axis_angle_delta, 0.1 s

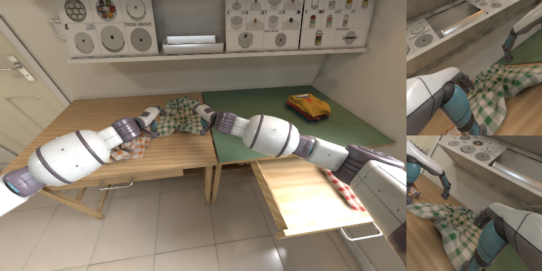R 826 -79 827, 45 15 -88, 84 27 48, 98, tips 21 -4 151, 30 114 155, 6 114 155. L 843 139 827, 46 -15 -88, -83 27 -48, 96, tips 22 2 150, 30 -114 155, 6 -114 155. Base. Head -9 46. Camera 233 -12 1322, 69 -10 -72, -15 -99 0

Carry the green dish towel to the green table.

right position: -1.1 -0.2 -0.8; rotation: 0.44 -0.87 -0.22 0.4; gripper: 10.8; thumb: 0.1 -1.0 -0.2; index: 0.0 0.0 0.0; middle: 0.0 0.0 0.0
left position: -0.8 0.0 -0.8; rotation: -0.49 -0.86 0.13 0.3; gripper: 10.6; thumb: 0.1 0.9 -0.1; index: 0.0 0.0 0.0
base: 0.0 0.0 0.0
head: -0.1 0.0
